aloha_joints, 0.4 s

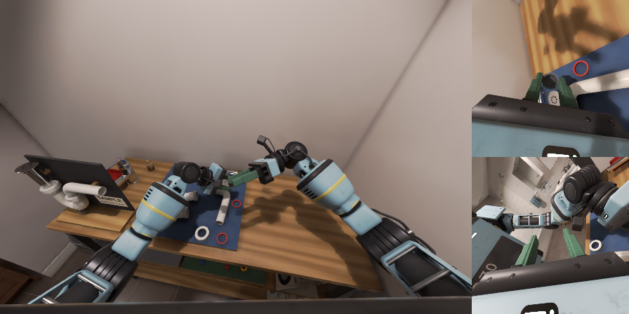R joints 55 23 -43 87 -56 77 -30, 416 -1 1100, -39 91 -13, 74 23 -63, 50. L joints 43 11 -31 86 55 -69 69, 541 13 939, 30 -70 -65, -49 48 -73, 31. Torso joints 512. Base. Camera 106 -1 1447, 77 -1 -64, -1 -100 0
[0.754, 0.189, -0.535, 1.494, 0.955, -1.206, 1.208, 0.28, 0.963, 0.399, -0.747, 1.512, -0.977, 1.347, -0.522, 0.46, 0.512, 0.000, 0.000, 0.000]

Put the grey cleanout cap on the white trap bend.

[0.664, 0.368, -0.562, 1.743, 1.151, -1.116, 0.573, 0.23, 1.032, 0.403, -0.838, 1.383, -0.893, 1.377, -0.116, 0.46, 0.512, 0.000, 0.000, 0.000]
